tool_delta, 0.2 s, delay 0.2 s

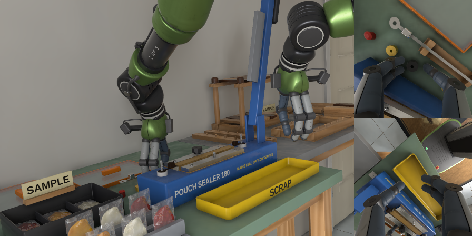R 245 189 806, 0 100 0, 20 0 -98, 35, tips 0 -27 146, 12 25 146, -12 25 146. L -68 273 829, -3 100 -9, 32 10 94, 38, tips 0 30 145, 12 -25 146, -12 -26 146. Base. Camera 292, -1 17 99, 100 9 0

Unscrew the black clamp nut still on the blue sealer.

R500499500500500500499t500500500i500500500 L495495428500500506498t500498501i500500500m500500500 B500500500
